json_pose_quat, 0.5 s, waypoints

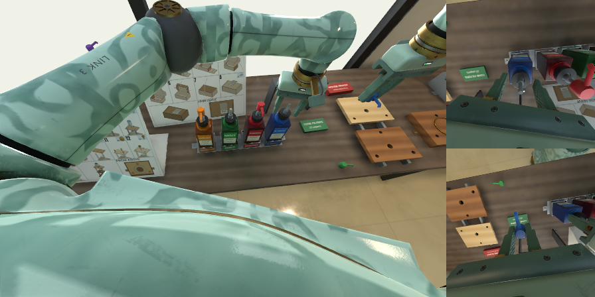R 496 -298 272, 0 0 -100, -39 92 0, 21. L 477 -113 187, 0 0 -100, -1 100 0, 54. Base. Camera 122 14 565, 42 10 -90, 22 -97 0
{"right": {"position": [0.496, -0.298, 0.272], "rotation": [0.002, -0.199, 0.980, 0.002], "gripper": 0.021}, "left": {"position": [0.477, -0.113, 0.187], "rotation": [0.002, -0.005, 1.000, 0.000], "gripper": 0.054}, "base": [0.000, 0.000, 0.000]}

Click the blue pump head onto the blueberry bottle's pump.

{"right": {"gripper": 0.011}, "left": {"position": [0.477, -0.112, 0.174], "rotation": [0.003, -0.010, 1.000, -0.001]}}
